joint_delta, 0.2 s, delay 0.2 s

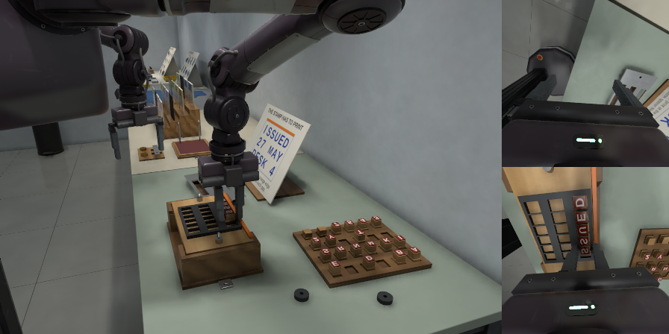R joints 89 39 -118 123 -66 -16 105, 326 -137 849, 0 0 -100, 91 -41 0, 28. L joints 90 69 -110 129 -74 -13 51, 330 256 891, 0 0 -100, 99 -13 0, 110. Torso joints 761. Base. Camera -87 -661 1203, 63 69 -36, 74 -67 -1

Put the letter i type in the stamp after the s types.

R534523524527468535513500 B500500500
